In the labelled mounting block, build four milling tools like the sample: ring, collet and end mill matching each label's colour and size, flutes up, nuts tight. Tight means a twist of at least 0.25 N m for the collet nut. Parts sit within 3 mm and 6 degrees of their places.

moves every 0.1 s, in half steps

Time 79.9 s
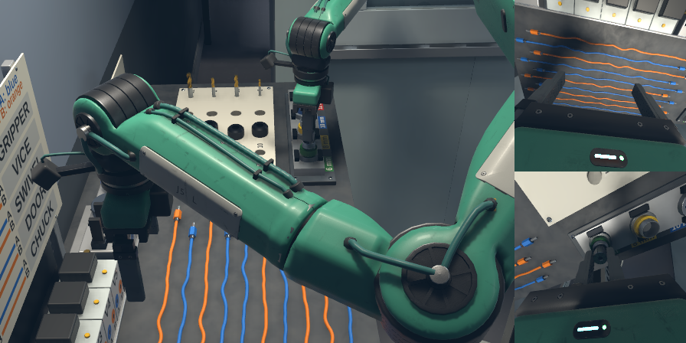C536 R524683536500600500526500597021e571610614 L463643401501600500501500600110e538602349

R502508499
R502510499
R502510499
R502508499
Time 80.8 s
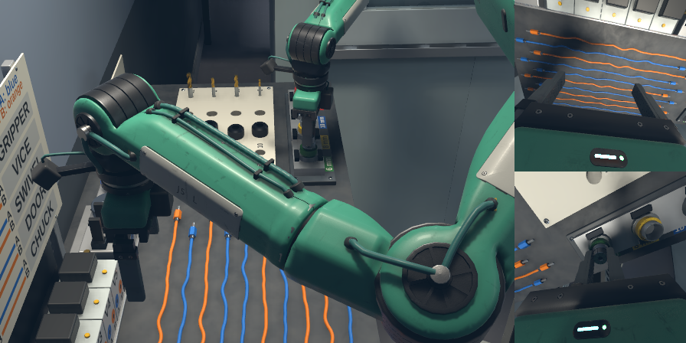C536 R524686536500600500526500597021e572611613 L463643401501600500501500600110e538602349

hold
hold
hold
R502498499500500500513
hold
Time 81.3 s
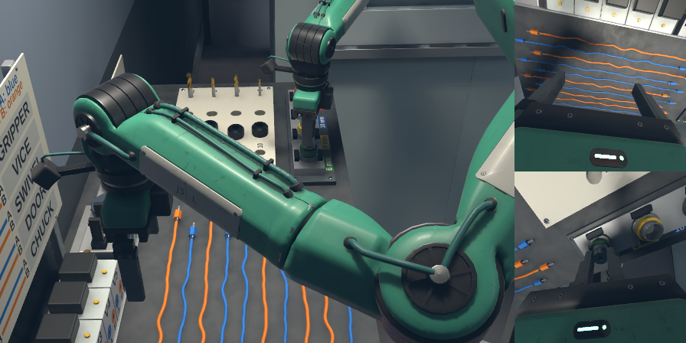C536 R524686536500600500526500597025e572611613 L463643401501600500501500600110e538602349

hold
hold
R492500502500500500504
R471504506
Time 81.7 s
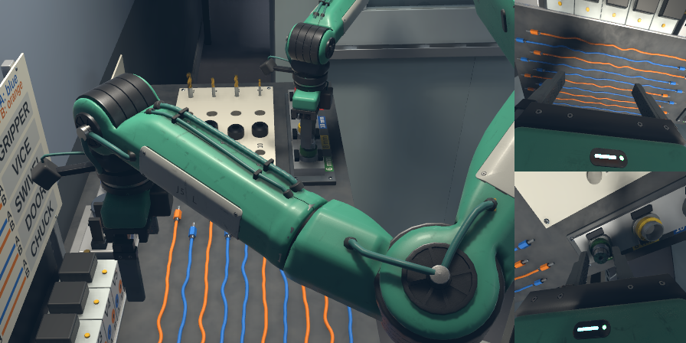C536 R523686536500600500526500597038e571611613 L463643401501600500501500600110e538602349

R445508510
R418508513
R403508516
R397506518
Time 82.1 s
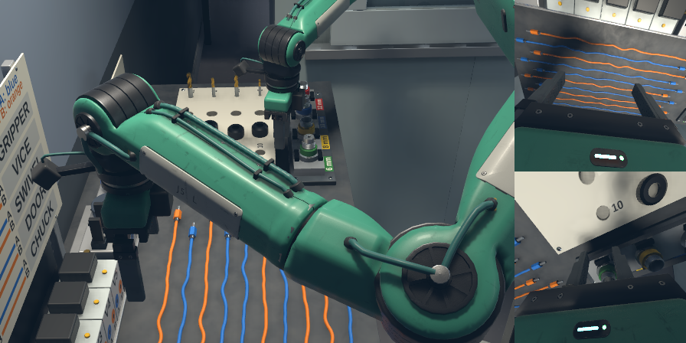C536 R507688539501600500526500597038e565613609 L463643401501600500501500600110e538602349

R397506518501500502500
R397506518e444502464
R399506517e441500461
R397506518
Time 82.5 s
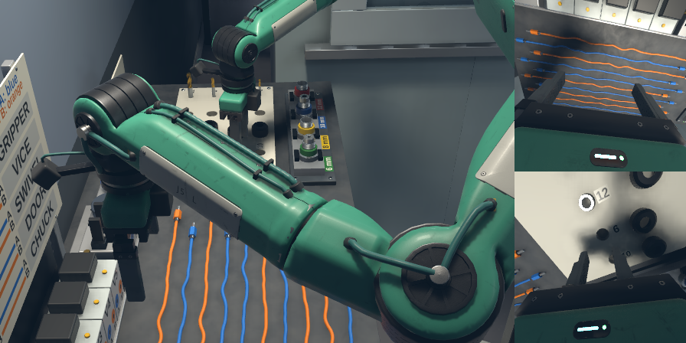C536 R485690543500600500526500597038e553613602 L463643401501600500501500600110e538602349

R411508516
R432512511
R460512507
R485506504
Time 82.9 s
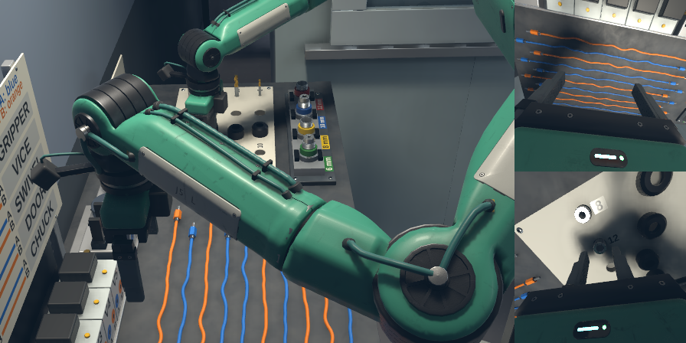C536 R470693545501600500526500597038e545614595 L462643401501600500501500600110e538602349

hold
hold
R502500499
R500506500
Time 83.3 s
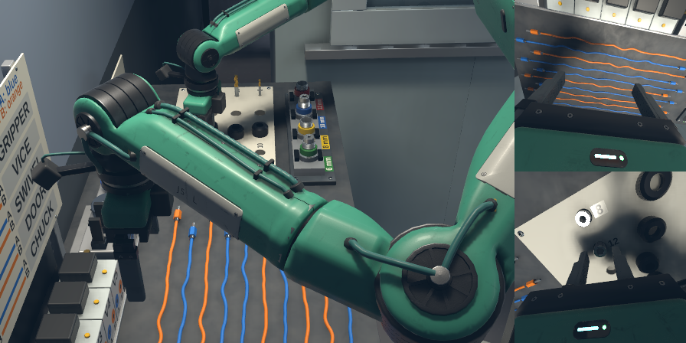C536 R469693546500600500526500597038e545614594 L463643401501600500501500600110e538602349

R500518500
R502524501
R502520501
R502512501
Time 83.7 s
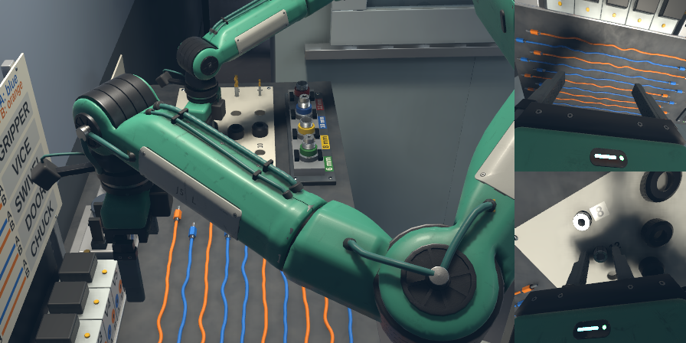C536 R469697546500600500526500597038e545616593 L463643401501600500501500600110e538602349

hold
hold
R502498499500500500472
hold
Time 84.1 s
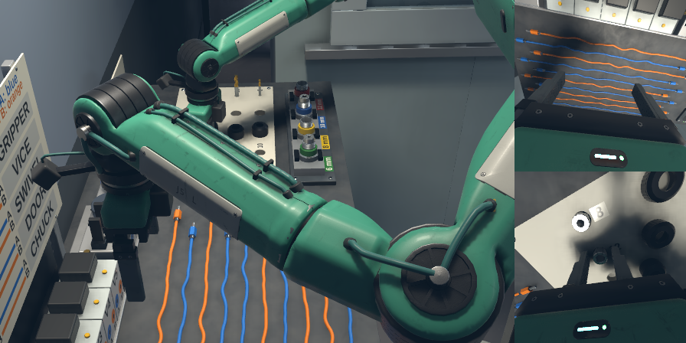C536 R469698546500600500526500597026e545616592 L463643401501600500501500600110e538602349

hold
hold
R502496499
R504476501
R506450505
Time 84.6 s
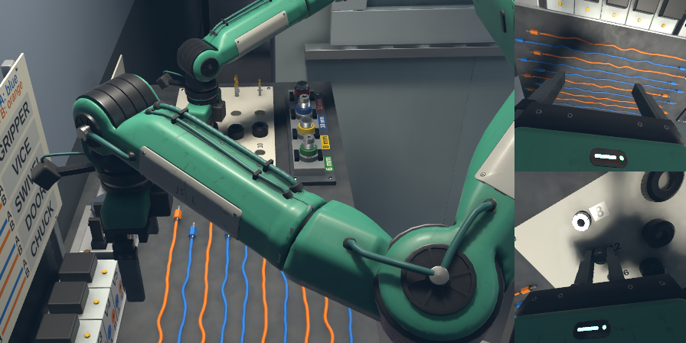C536 R469696546500600500526500597021e545616593 L463643401501600500501500600110e538602349

R527442528
R556450555
R576464574e558462577
R579474579
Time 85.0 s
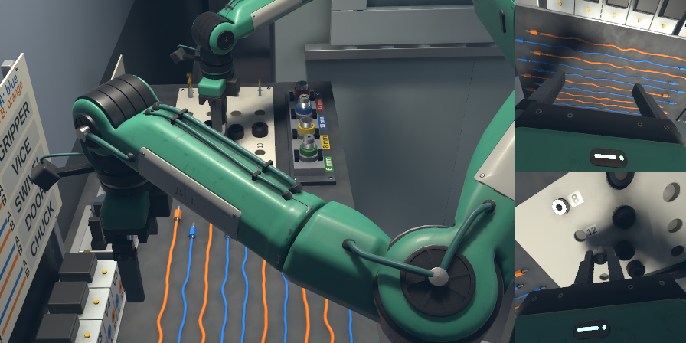C536 R478686555500600501526499597021e554609606 L463643401501600500501500600110e538602349

R580482581
R580484583
R582484580
R581484578
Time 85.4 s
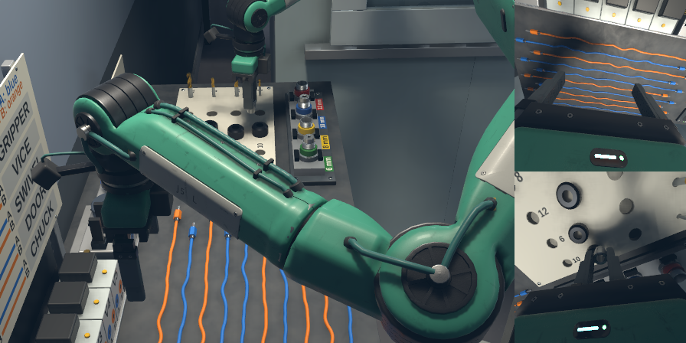C536 R495683572500600500526500597021e570599621 L463643401501600500501500600110e538602349

R581484578
R581484578
R580482581
R579484579
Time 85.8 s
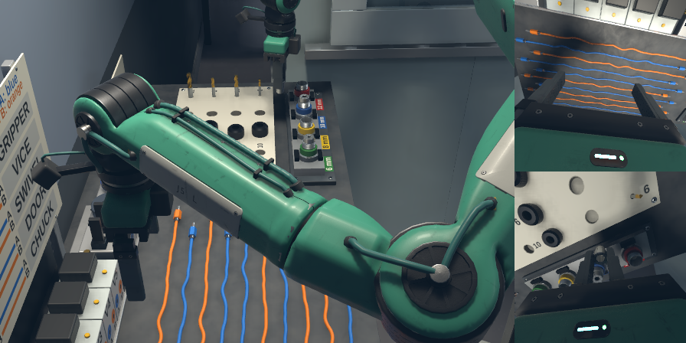C536 R512680590500600500526500597021e585583631 L463643401501600500501500600110e538602349

R564490563
R546498545
R528500525
R513500509
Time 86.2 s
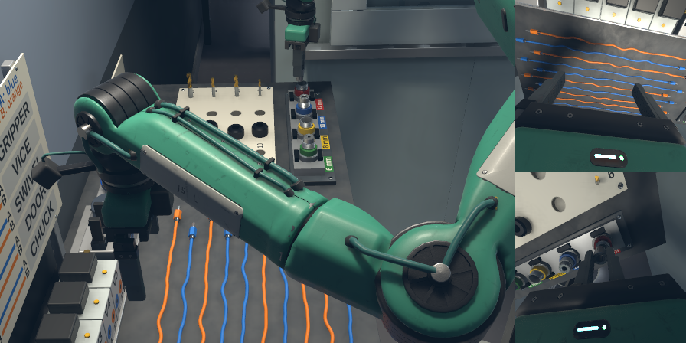C536 R522679600500600500526500597021e591572635 L463643401501600500501500600110e538602349

hold
hold
hold
R504500499
R506504498
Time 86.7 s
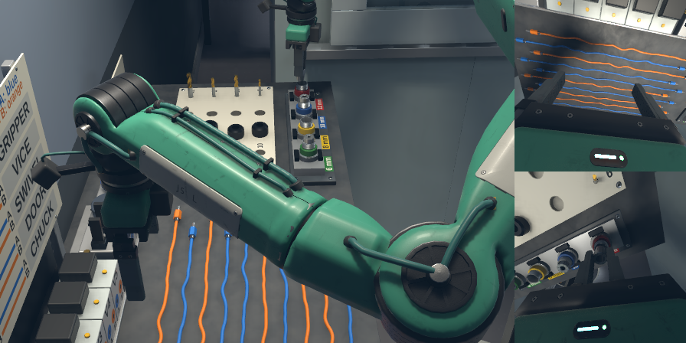C536 R522679600500600500526500597021e592572635 L463643401501600500501500600110e538602349

R508506498
R508508498
R506508498
R504508499
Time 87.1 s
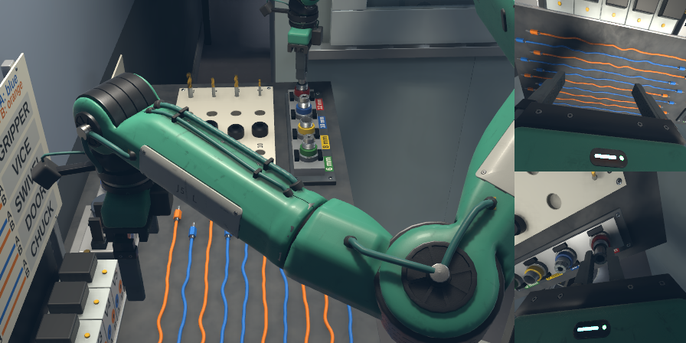C536 R523681600500600500526500597021e592573635 L463643401501600500501500600110e538602349

R502508499
R502508499
R502508499
R503508497
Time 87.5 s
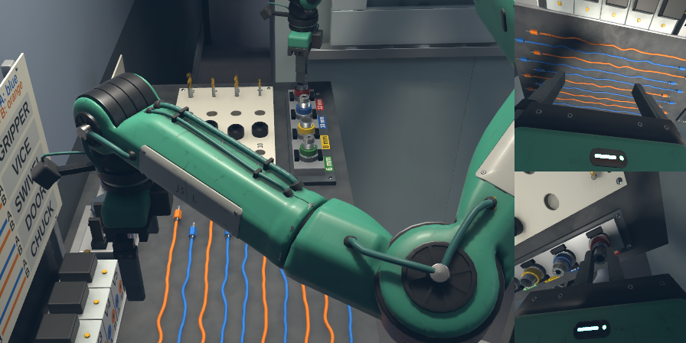C536 R523683600500600500526500597021e591574634 L463643401501600500501500600110e538602349

R503508497
R501508498
R502508499
R502508499
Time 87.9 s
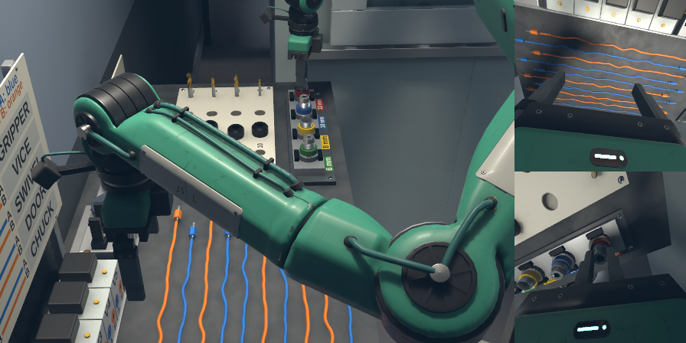C536 R523686600500600500526500597021e591576634 L463643401501600500501500600110e538602349

R502506499
hold
hold
hold
R500498500
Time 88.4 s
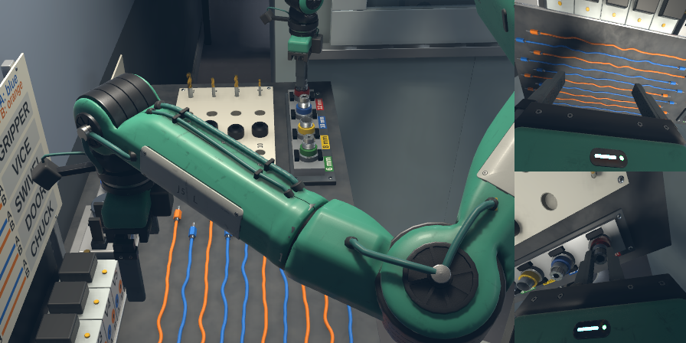C536 R523686600500600500526500597021e591576634 L463643401501600500501500600110e538602349

hold
hold
hold
hold
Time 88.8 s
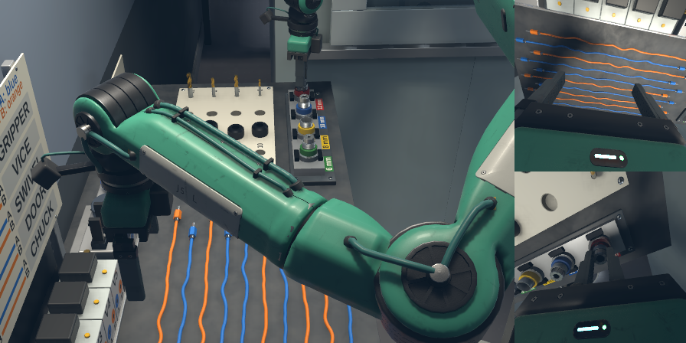C536 R523686600500600500526500597021e591576634 L463643401501600500501500600110e538602349

R504500499500500500513
hold
hold
hold
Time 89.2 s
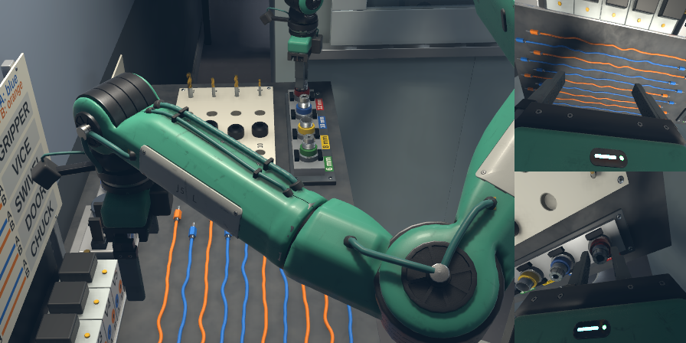C536 R523686600500600500526500597034e591576634 L463643401501600500501500600110e538602349

R499484496500500500504
R496462493
R477456478
R447468455
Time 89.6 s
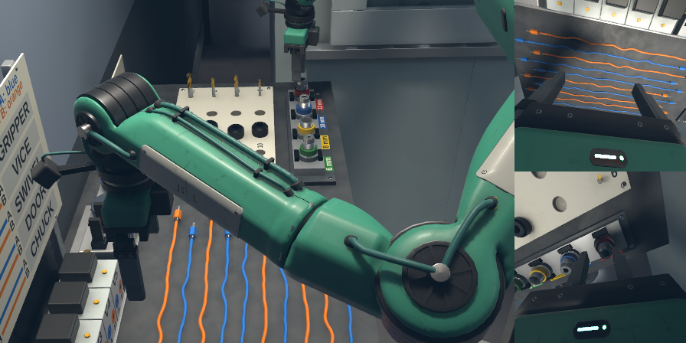C536 R520680597500600500526500597038e591574634 L463643401501600500501500600110e538601349

R423486435
R415502431
R415514429
R415516429501500502500
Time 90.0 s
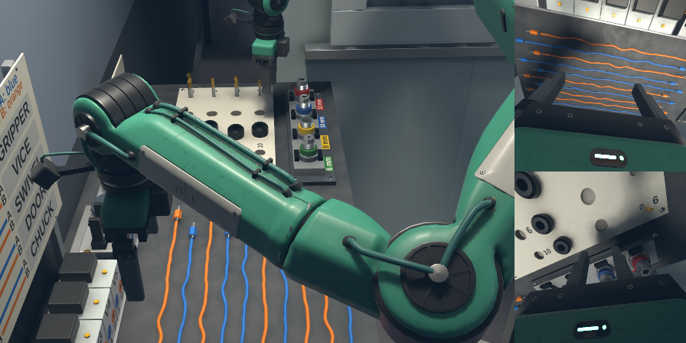C536 R501681583501600500526500597038e579591627 L462643401501600500501500600110e538602349

R417516428
R417516430
R415516431e416552433
R415516431
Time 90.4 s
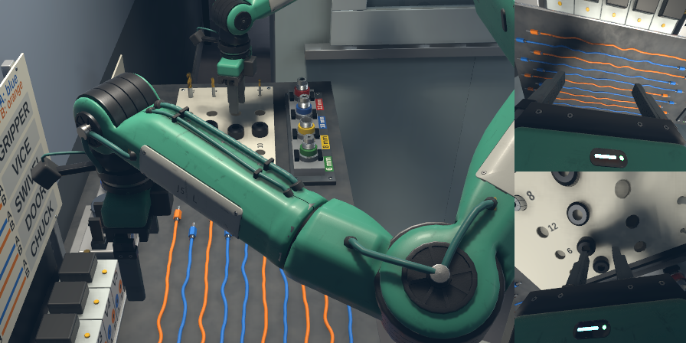C536 R483685568500600500526500597038e563604615 L463643401501600500501500600110e538601349

R413516432
R415518429
R415516429
R418516432
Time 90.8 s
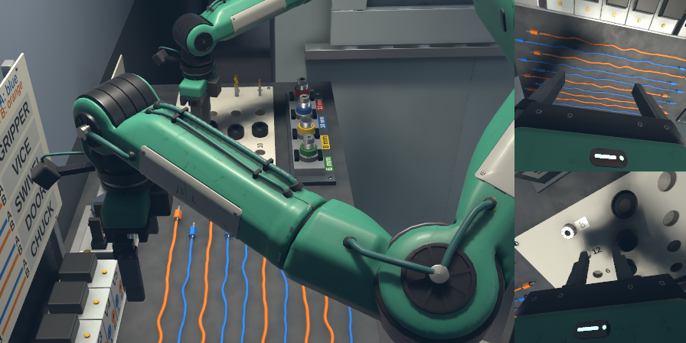C536 R464689554501600500526500597038e547612598 L463643401501600500501500600110e538601349

R431518443
R448520457
R470516475
R489506491
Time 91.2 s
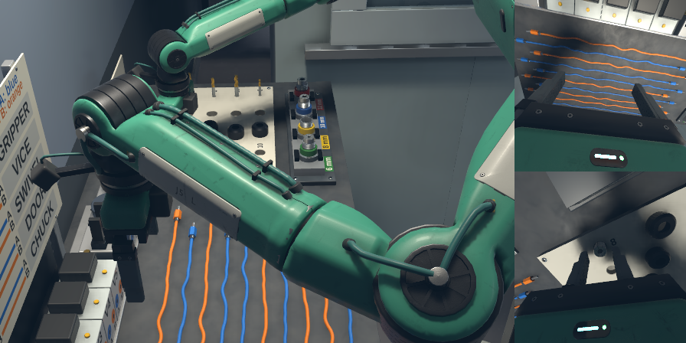C536 R454693545501600500526500597038e536614584 L462643401501600500501500600110e538601349

hold
hold
hold
R502514499
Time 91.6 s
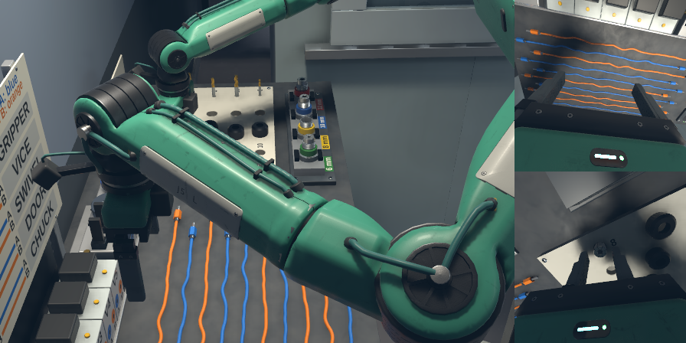C536 R454693546500600500526500597038e536614584 L463643401501600500501500600110e538601349

R502528499
R502526499
R501514502
hold
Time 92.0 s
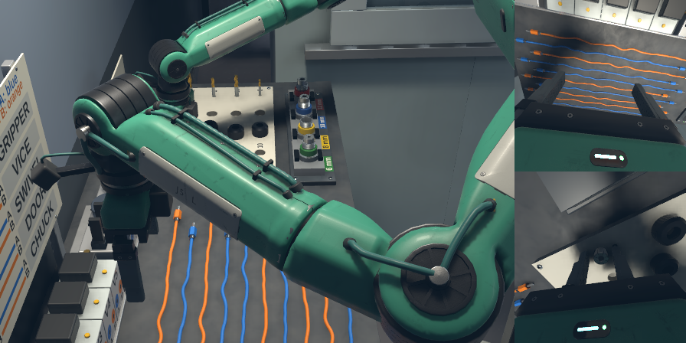C536 R454698546500600500526500597038e536616582 L463643401501600500501500600110e538601349

hold
R502498501500500500472
R502498501
hold
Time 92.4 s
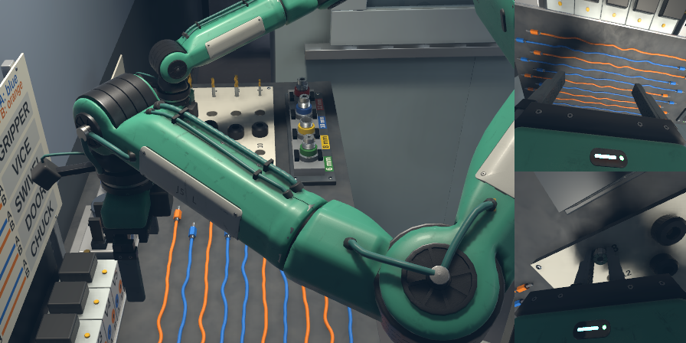C536 R454698546500600500526500597021e536616582 L463643401501600500501500600110e538601349

hold
R502492499
R504474499
R509452502e498482521
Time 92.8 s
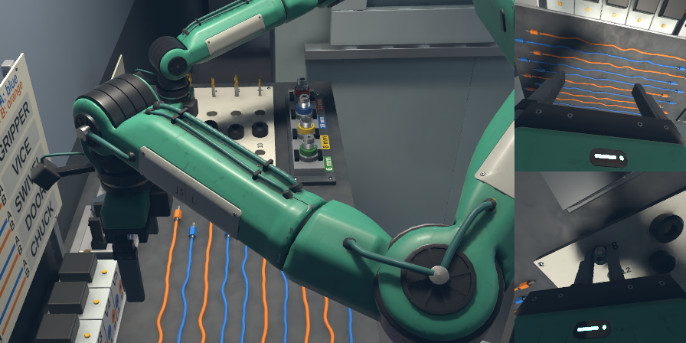C536 R454695545500600500526500597021e536615583 L463643401501600500501500600110e538601349

R538444508
R571448515
R597464518
R603476518
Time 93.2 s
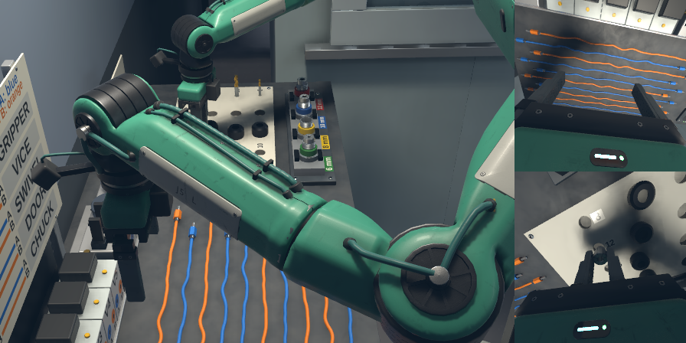C536 R469686548499600500526500597021e545612596 L463643401501600500501500600110e538601349

R608482519
R606484519e562482561
R608484519
R607484517
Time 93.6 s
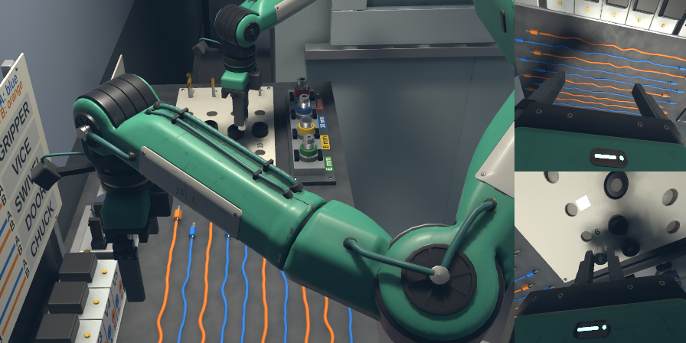C536 R491682552499600500526500597021e559609610 L463643401501600500501500600110e538602349

R608484519
R606484519
R605484517
R598486515
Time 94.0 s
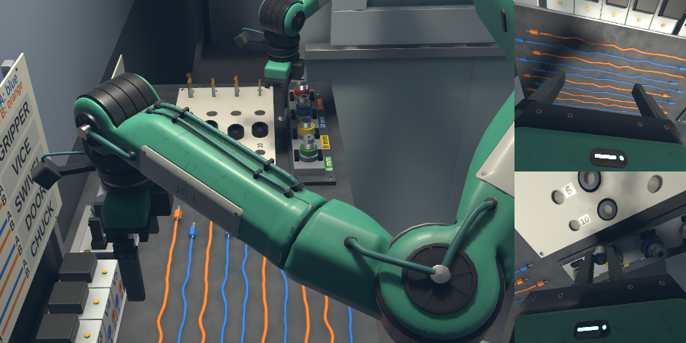C536 R513679556500600500526500597021e573602620 L463643401501600500501500600110e538602349

R581494514
R555500511
R528502504
hold
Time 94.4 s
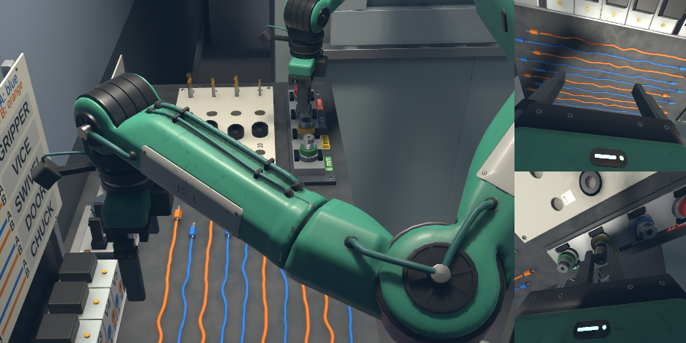C536 R522679558500600500526500597021e581597625 L463643401501600500501500600110e538602349

hold
R502498499
hold
R506502500
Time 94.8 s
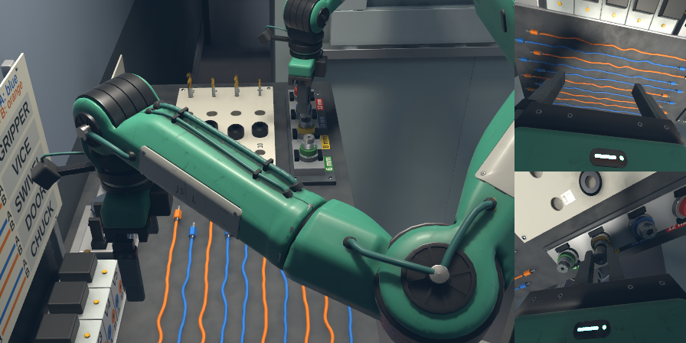C536 R522679558500600500526500597021e581597625 L463643401501600500501500600110e538602349

R508506500
R508508500
R506508498
R504508499
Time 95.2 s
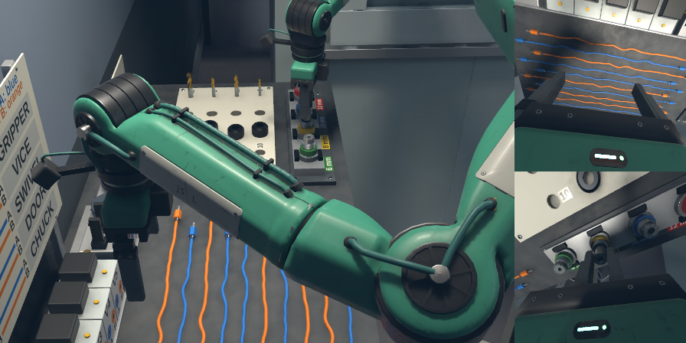C536 R523681558500600500526500597021e581597625 L463643401501600500501500600110e538602349

R502508499
R502510499
R502510499
R502508499
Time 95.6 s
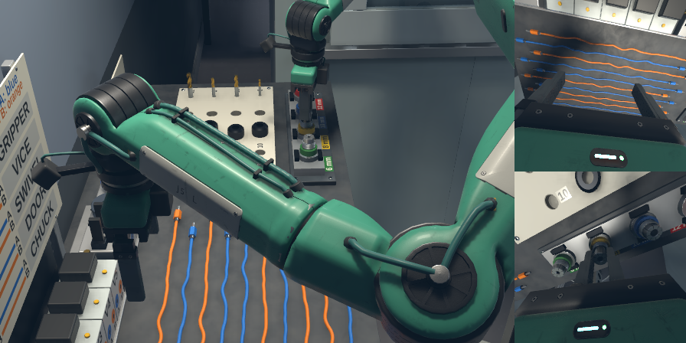C536 R523684558500600500526500597021e581598624 L463643401501600500501500600110e538602349

R502508499
R504510499
R504510499
R502508499
